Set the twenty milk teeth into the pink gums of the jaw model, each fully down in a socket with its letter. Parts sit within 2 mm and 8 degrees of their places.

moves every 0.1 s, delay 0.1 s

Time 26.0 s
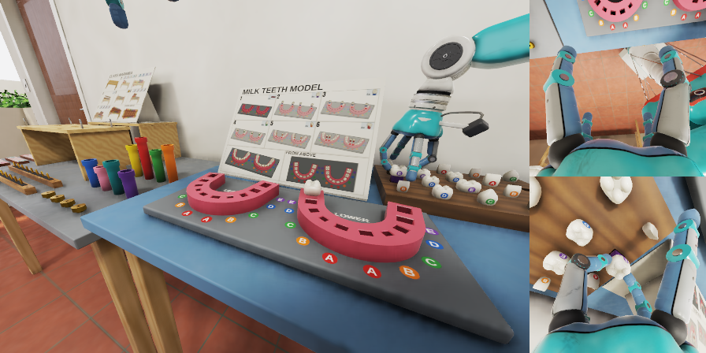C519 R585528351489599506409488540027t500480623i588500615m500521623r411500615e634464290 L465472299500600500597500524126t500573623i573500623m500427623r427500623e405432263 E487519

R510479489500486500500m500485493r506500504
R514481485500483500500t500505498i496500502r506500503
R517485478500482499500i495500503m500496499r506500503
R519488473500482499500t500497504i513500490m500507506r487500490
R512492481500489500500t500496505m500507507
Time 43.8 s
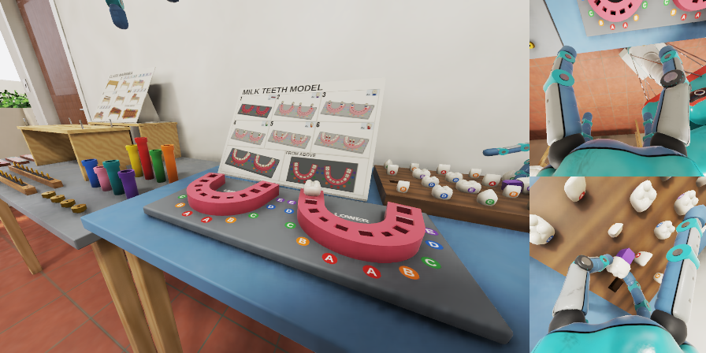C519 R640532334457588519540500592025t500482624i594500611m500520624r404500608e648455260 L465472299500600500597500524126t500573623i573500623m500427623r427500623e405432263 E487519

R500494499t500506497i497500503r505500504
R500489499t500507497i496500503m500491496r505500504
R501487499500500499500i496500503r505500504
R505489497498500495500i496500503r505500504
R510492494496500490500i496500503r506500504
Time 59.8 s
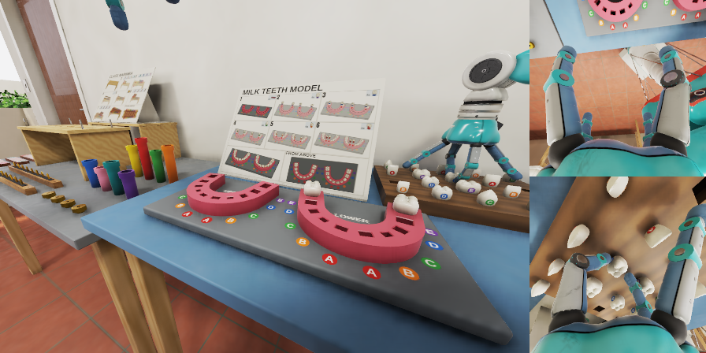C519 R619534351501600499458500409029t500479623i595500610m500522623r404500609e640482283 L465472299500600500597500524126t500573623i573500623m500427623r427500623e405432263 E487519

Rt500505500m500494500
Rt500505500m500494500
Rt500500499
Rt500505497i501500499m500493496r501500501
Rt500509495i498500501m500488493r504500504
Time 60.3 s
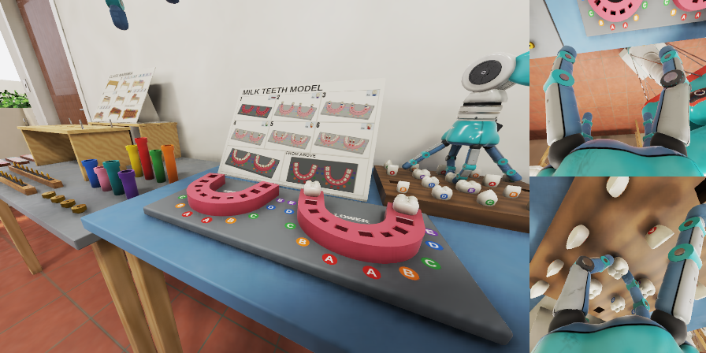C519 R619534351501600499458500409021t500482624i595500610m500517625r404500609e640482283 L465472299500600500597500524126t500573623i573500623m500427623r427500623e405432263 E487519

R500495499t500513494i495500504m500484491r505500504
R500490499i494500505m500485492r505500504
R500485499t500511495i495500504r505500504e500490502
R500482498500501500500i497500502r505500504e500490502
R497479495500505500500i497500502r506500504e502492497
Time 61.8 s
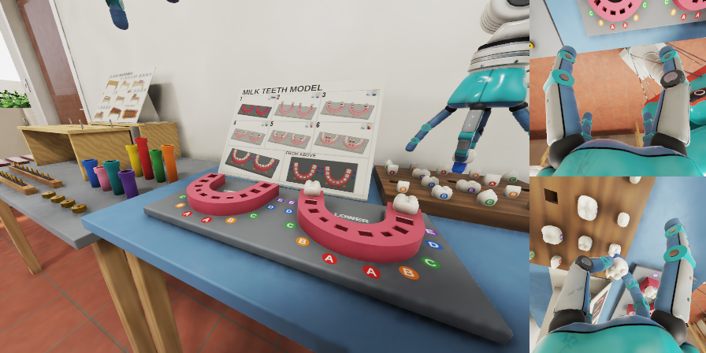C519 R591516327502600500417501444018t500484623i578500621m500515623r423500621e643471279 L465472299500600500597500524126t500573623i573500623m500427623r427500623e405432263 E487519

R449499486500518501500
R448499489499518500500e470511536
R447498491499518500500e466502536
R447498493500518500500e463496534
R447499495500518501500e461494531
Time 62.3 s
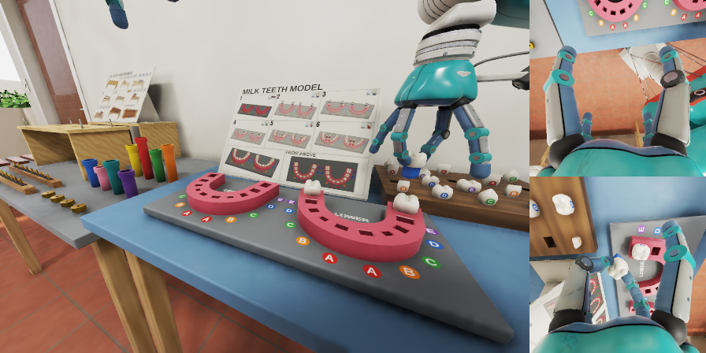C519 R562516320501600500403501475018t500484623i575500622m500515623r424500622e628477297 L465472299500600500597500524126t500573623i573500623m500427623r427500623e405432263 E487519

R447499496500518501500e456491529
R449498497500518500500e454495526
R454499498501519500500e457500521
R462500498501518501500
R473500498500514501500
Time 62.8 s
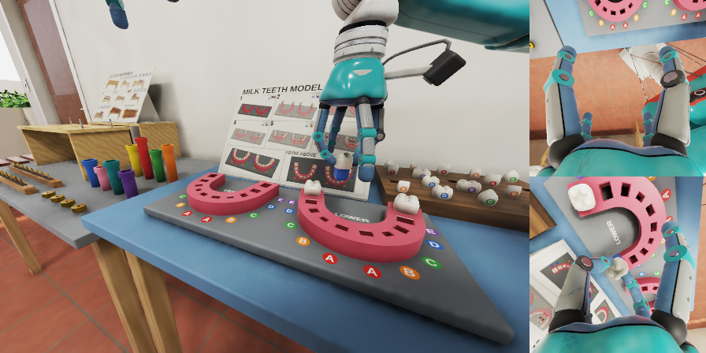C519 R534516318502600501401502510018t500484623i575500622m500515623r424500622e604474312 L465471300500600500597500524126t500573623i573500623m500427623r427500623e405432263 E487519

R484500498500510501500
R493499498500505500500
hold
R500499499
hold
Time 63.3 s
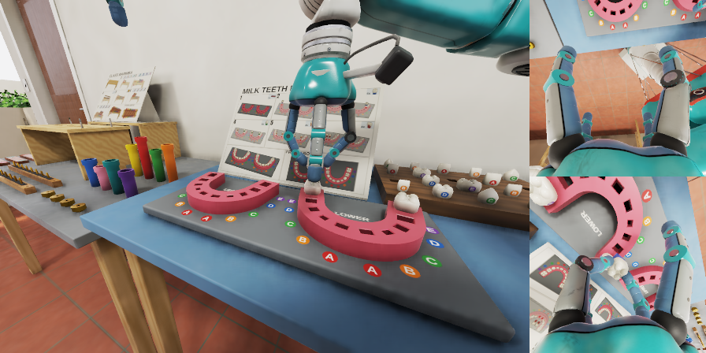C519 R525516318501600500403501526018t500484623i575500622m500515623r424500622e596475314 L465471299500600500597500524126t500573623i573500623m500427623r427500623e405432263 E487519

hold
hold
R500507500501500501500
R500516500
R501518500
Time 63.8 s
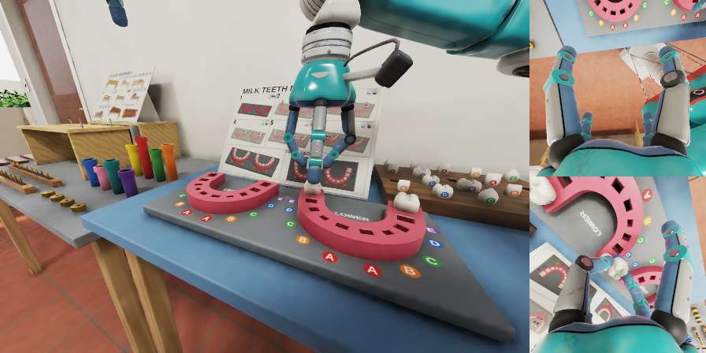C519 R526519318501600501403500526018t500484623i575500622m500515623r424500622e596477314 L465471299500600500597500524126t500573623i573500623m500427623r427500623e405432263 E487519

R500515500
R500512499
R500511499
R500510499
R500509500
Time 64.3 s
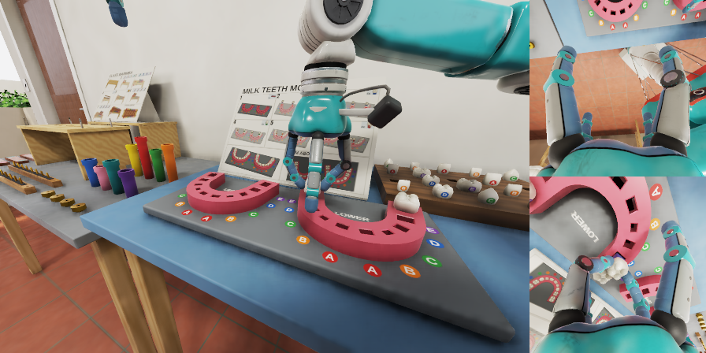C519 R526527318501600501403500525018t500484623i575500622m500515623r424500622e597481314 L465471299500600500597500524126t500573623i573500623m500427623r427500623e405432263 E487519

R500507499
R500504499
R500501500
hold
hold
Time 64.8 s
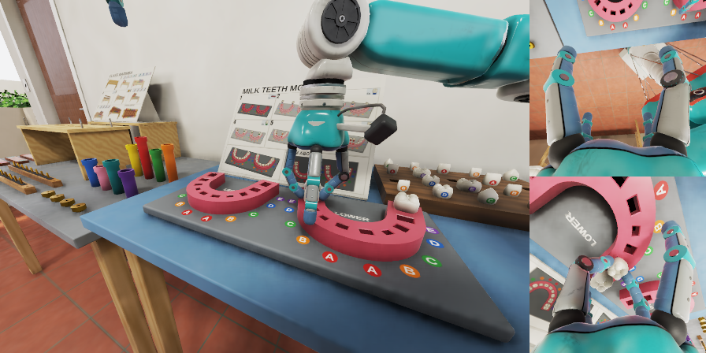C519 R525530318500600501403500525018t500484623i575500622m500515623r424500622e597483314 L465471299500600500597500524126t500573623i573500623m500427623r427500623e405432263 E487519

Rt500508497m500489495
Rt500503499m500496499
R500498500t500499500m500501500
Rt500498500m500502500
R501497499t500497500m500503500
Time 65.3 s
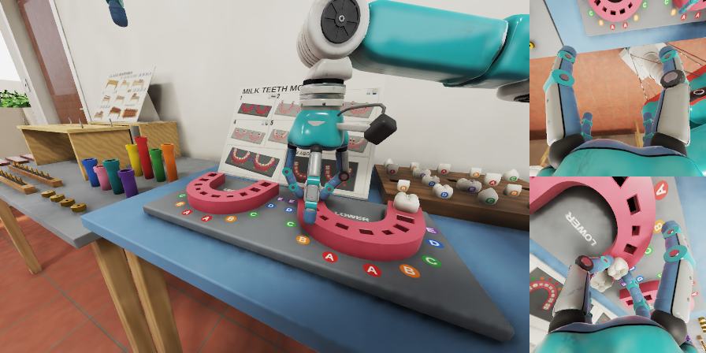C519 R525530318501600501403500525020t500483623i575500622m500516624r424500622e597483314 L465471299500600500597500524126t500573623i573500623m500427623r427500623e405432263 E487519

R501494499t500496500m500504500
R500486499t500492500i510500495m500509500r490500495
R501481499t500494500i514500492r488500493
R506482499500502500500i512500493r488500493
R513485500500503500500i511500493m500502500r490500493
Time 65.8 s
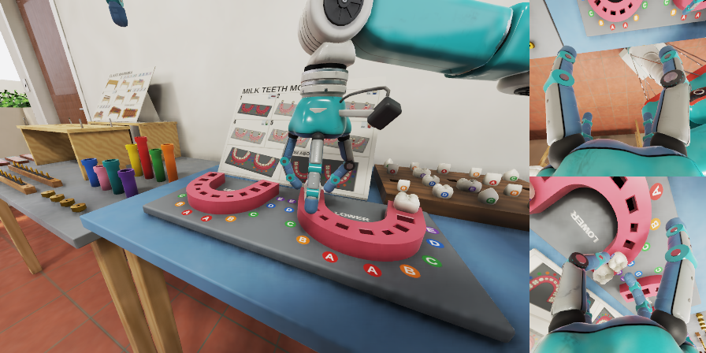C519 R526525318500600501403500526035t500475624i582500618m500524623r418500619e597480314 L465471299500600500597500524126t500573623i573500623m500427623r427500623e405432263 E487519

R522490499500504499500i508500495r490500493
R531495498499505499500i507500495
R543499497499505500500i504500496r495500496
R552499498499505500500
R554499503499505500500
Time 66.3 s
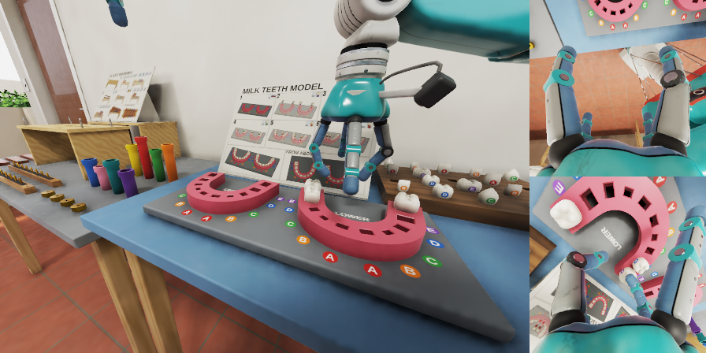C519 R540521318501600500406501533038t500474623i595500610m500526624r406500610e611477308 L465471299501600500597500524126t500573623i573500623m500427623r427500623e405432263 E487519

R552499510500505500500i503500497
R549503520500504499500i503500497
R545507528500503499500e521492479
R537509530500502500500
R529509528
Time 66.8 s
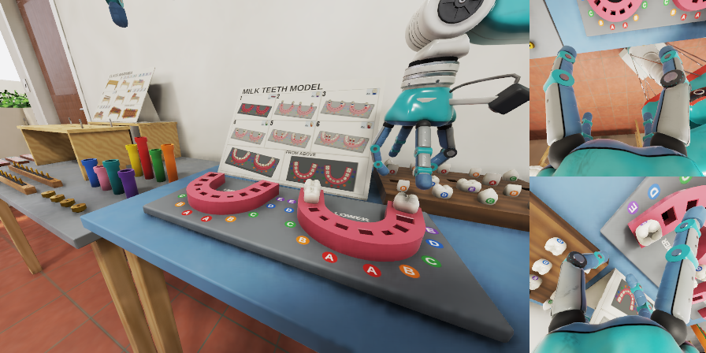C519 R568524326501600499409502541038t500474623i593500611m500526624r404500609e631473293 L465472299500600500597500524126t500573623i573500623m500427623r427500623e405432263 E487519

R519508521
R511505513
R505502505
hold
hold
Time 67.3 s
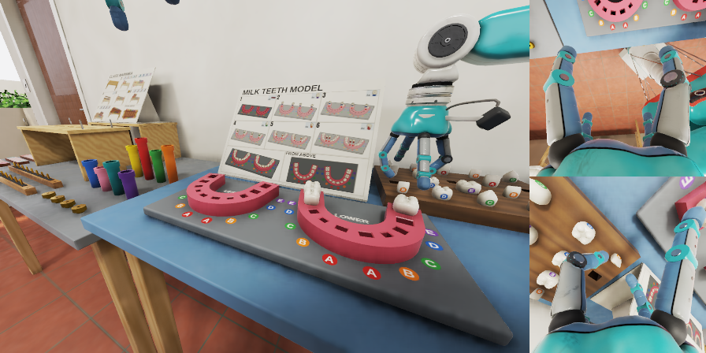C519 R578528336501600499409502541038t500474623i593500612m500526624r404500609e633474291 L465472300500600500597500524126t500573623i573500623m500427623r427500623e405432263 E487519

hold
hold
R500505501t500506500m500494500
R501511503501500500500
R501512502t500506500m500494500
R500510500t500506500m500494500
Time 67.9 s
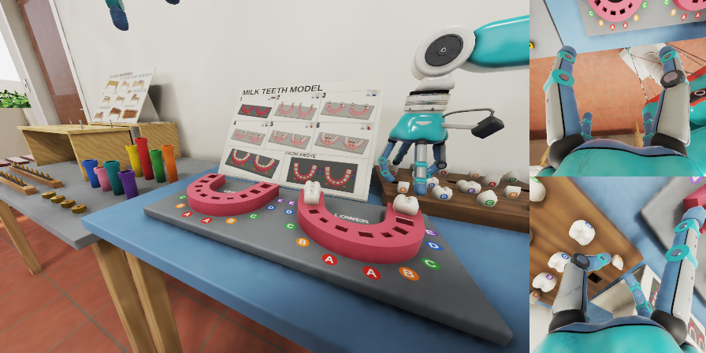C519 R578532337501600500409501542028t500480623i593500612m500521624r404500609e633476292 L465472300500600500597500524126t500573623i573500623m500427623r427500623e405432263 E487519

R500506499t500506500m500494500
R500503500t500506500m500494500
Rt500506499m500494499
R500499499t500506499m500494499
Rt500502499m500497499
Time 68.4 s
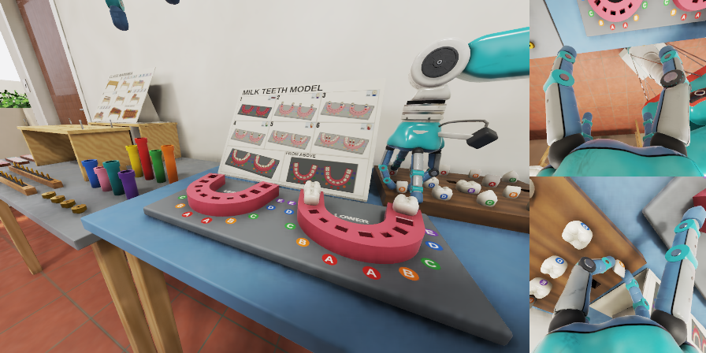C519 R578535337501600500409501542015t500486624i593500612m500515624r404500609e633477292 L465472300500600500597500524126t500573623i573500623m500427623r427500623e405432263 E487519

Rt500505497i503500498m500491496r501500501
Rt500509495i500500499m500486492r504500503
Rt500511494i497500503m500483491r506500505
R500495499i495500504m500484491
R500490499t500511494i495500504m500485492r505500504
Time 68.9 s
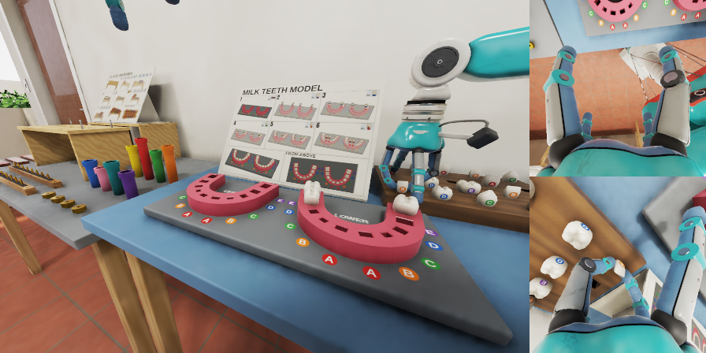C519 R578535337501600500409501542013t500487623i592500612m500513623r408500612e633477292 L465472300500600500597500524126t500573623i573500623m500427623r427500623e405432263 E487519

R501485499i495500504r505500504
R500482499i494500504r506500504
R498480494500496500500
R496478489500492500500
R492479481500490500500i497500502r504500502
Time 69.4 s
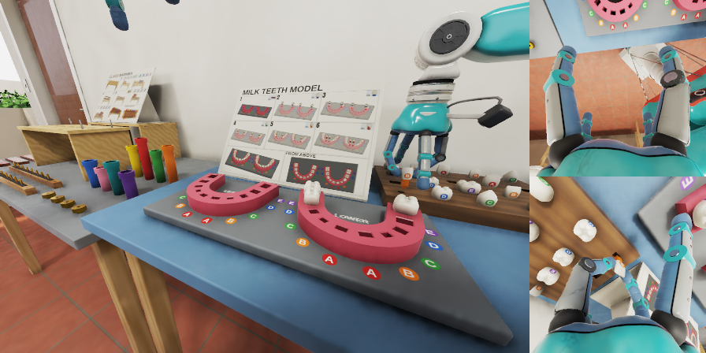C519 R577525335501600500407501536013t500487623i584500618m500514623r416500618e634473291 L465472300500600500597500524126t500573623i573500623m500427623r427500623e405432263 E487519

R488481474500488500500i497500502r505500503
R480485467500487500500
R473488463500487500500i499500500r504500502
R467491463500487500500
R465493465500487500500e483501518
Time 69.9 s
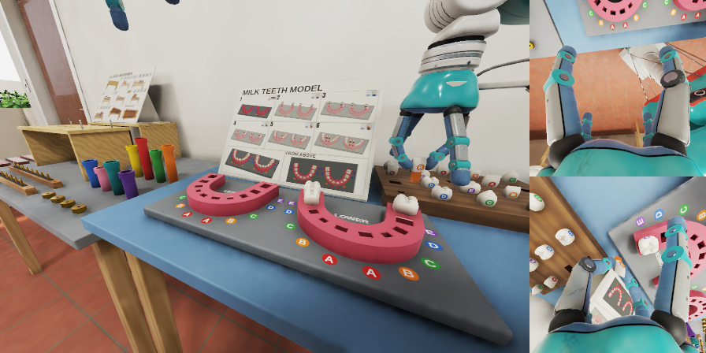C519 R567518319501600501401501515013t500487623i581500620m500514623r421500621e633470291 L465472299500600500597500524126t500573623i573500623m500427623r427500623e405432263 E487519

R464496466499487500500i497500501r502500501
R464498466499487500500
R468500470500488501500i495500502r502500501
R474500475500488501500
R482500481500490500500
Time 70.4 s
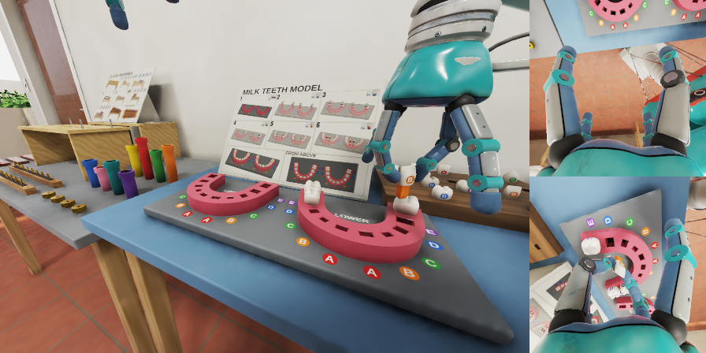C519 R548517302501600501400501491013t500487623i577500621m500513623r423500622e620473303 L465472300500600500597500524126t500573623i573500623m500427623r427500623e405432263 E487519

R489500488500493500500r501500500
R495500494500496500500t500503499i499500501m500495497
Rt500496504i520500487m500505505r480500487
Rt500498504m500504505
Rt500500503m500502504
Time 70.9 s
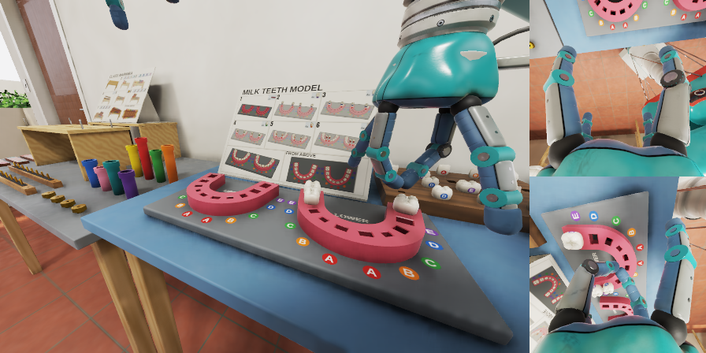C519 R544517298501600501402501481000t500493621i584500617m500506621r415500617e614474307 L465472299500600500597500524126t500573623i573500623m500427623r427500623e405432263 E487519

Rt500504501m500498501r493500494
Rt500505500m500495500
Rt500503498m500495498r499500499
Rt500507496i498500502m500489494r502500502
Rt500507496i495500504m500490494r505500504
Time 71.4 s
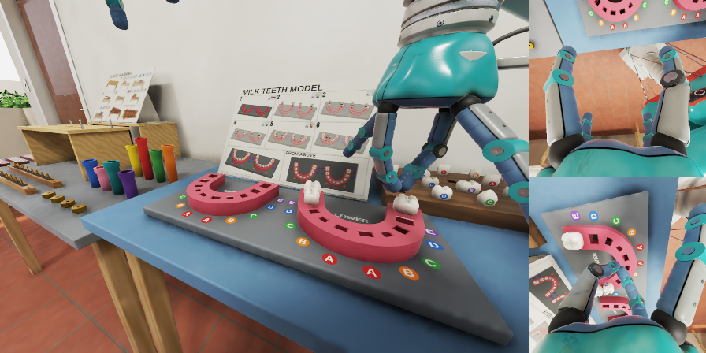C519 R544517298501600501402501481000t500495623i596500609m500506623r404500609e614474307 L465472299500600500597500524126t500573623i573500623m500427623r427500623e405432263 E487519

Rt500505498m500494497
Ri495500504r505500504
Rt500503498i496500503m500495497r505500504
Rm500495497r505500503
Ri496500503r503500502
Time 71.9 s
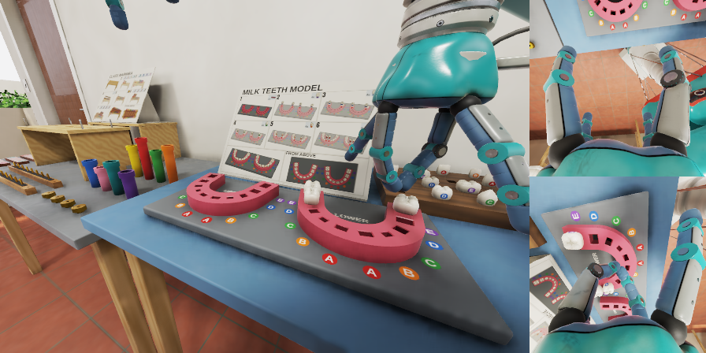C519 R544517298501600501402501482000t500495623i590500614m500505623r411500614e614474307 L465472300500600500597500524126t500573623i573500623m500427623r427500623e405432263 E487519

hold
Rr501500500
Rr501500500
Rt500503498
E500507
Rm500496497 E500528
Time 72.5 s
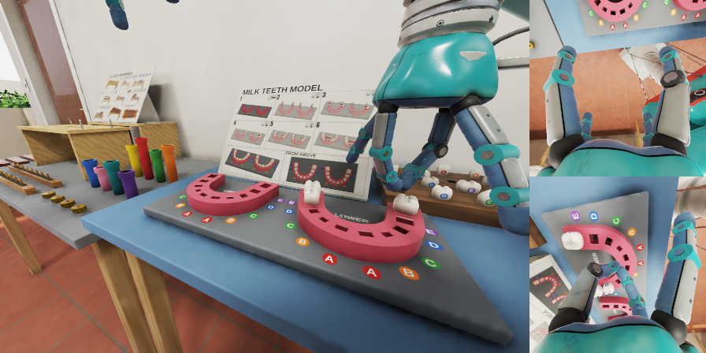C519 R544517298501600501402501482000t500495623i586500616m500505623r414500616e614474307 L465472299500600500597500524126t500573623i573500623m500427623r427500623e405432263 E487519

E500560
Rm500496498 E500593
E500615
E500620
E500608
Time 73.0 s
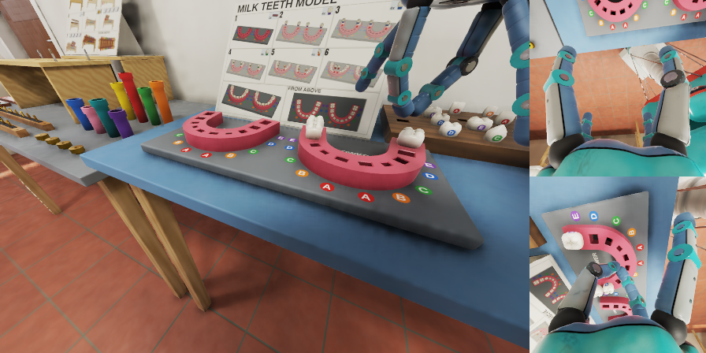C539 R544510300501600501402501482000t500495623i586500616m500505623r414500616e614467309 L465465302500600500597500524126t500573623i573500623m500427623r427500623e405425265 E487539

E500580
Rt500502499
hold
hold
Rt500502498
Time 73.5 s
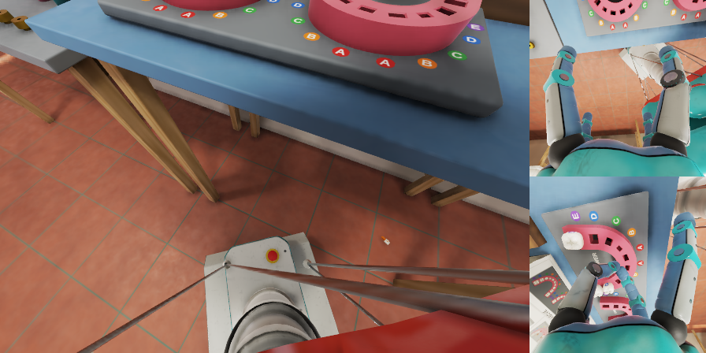C563 R544503305501600501402501482000t500495623i586500616m500505623r414500616e614460314 L466457307500600500597500524126t500573623i573500623m500427623r427500623e405417271 E487563

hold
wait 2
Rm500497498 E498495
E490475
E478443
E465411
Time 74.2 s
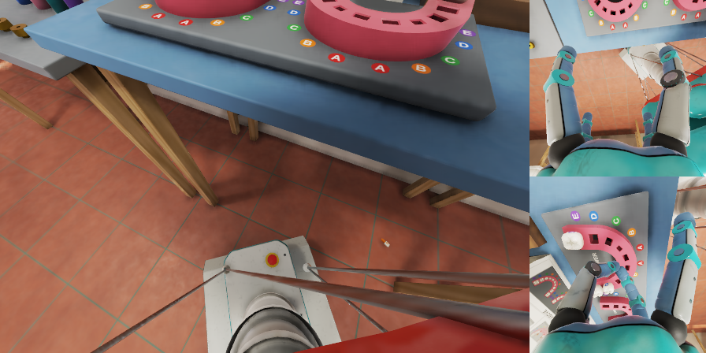C560 R542504305501600501402501480000t500495622i586500616m500505622r414500616e612460316 L464458305500600500597500526126t500573623i573500623m500427623r427500623e404418268 E486560

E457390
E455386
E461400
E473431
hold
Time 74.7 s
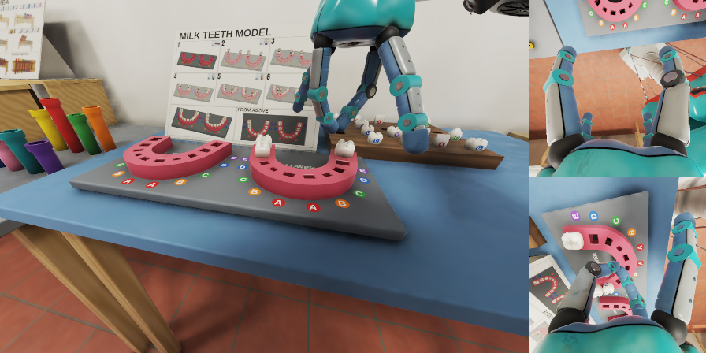C526 R525515305501600501409501458000t500495622i586500616m500505622r414500616e591472332 L449469287500600500588500548126t500573623i573500623m500427623r427500623e399429237 E473526

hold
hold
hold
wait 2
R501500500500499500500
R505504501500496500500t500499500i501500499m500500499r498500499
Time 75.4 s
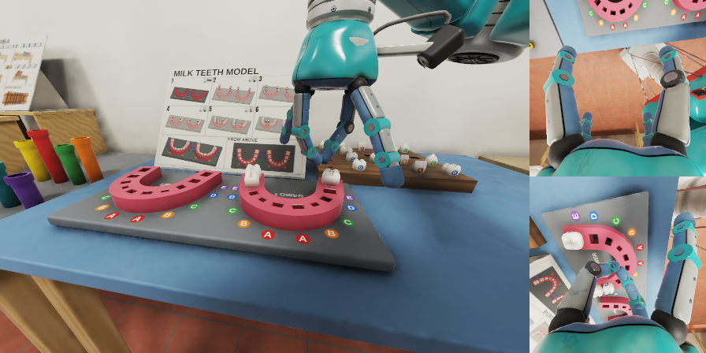C523 R524516305500600501410501456000t500495622i586500616m500505622r414500616e589473333 L448470286500600500587500549126t500573623i573500623m500427623r427500623e399430235 E471523

R511509504500493500500t500488501i505500496m500511501r494500497
R520506508500489500500t500480501i509500493m500522501r491500494
R528501512500487500500t500478500m500524501r492500494
R538499516500487500500t500485500
R545499519500487500500i503500497m500509500
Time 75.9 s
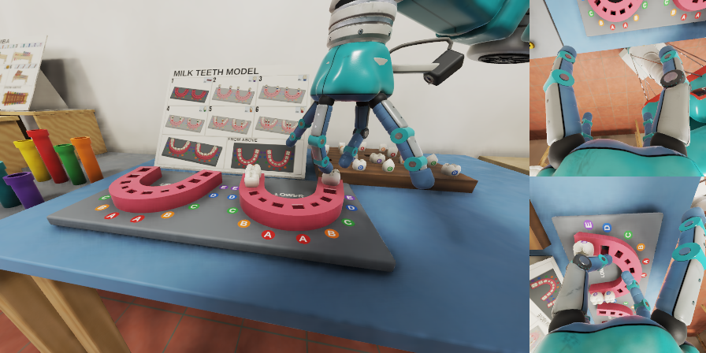C523 R532519309501600501418501442030t500477623i593500611m500521623r406500611e600473329 L448470286501600500587500549126t500573623i573500623m500427623r427500623e399430235 E471523

R548499521500486500500t500498500
R549499521501486500500
R548498521501486500500i501500500
R548498521500486499500t500501500m500499500
R548499522500486499500
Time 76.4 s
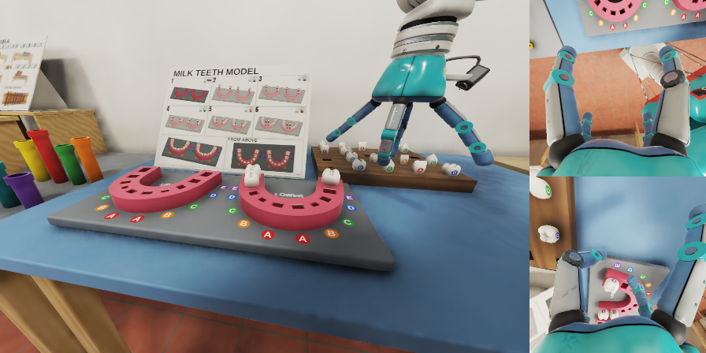C523 R558519321500600501436501423045t500470623i596500608m500530623r404500609e628458307 L448470286501600500587500549126t500573623i573500623m500427623r427500623e399430235 E471523

R548499522501486500500
R548498521501486500500
R549499521500486499500e503481475
R549505522500486499500
R547510522500486500500
